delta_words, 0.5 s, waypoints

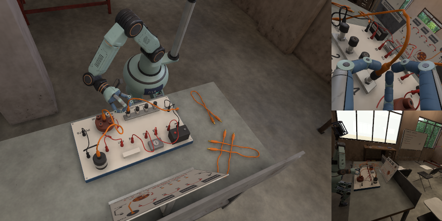R -101 927 715, 79 24 -56, -54 -15 -83, 18, tips 0 -21 131, 14 11 129, -7 11 130. Base. Camera 1047, 8 79 61, 99 -10 0

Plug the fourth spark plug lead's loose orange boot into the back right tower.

R left 24 up 34 away 21 tipaway 0 open 13t500497500i507501503m487502503 B500500500
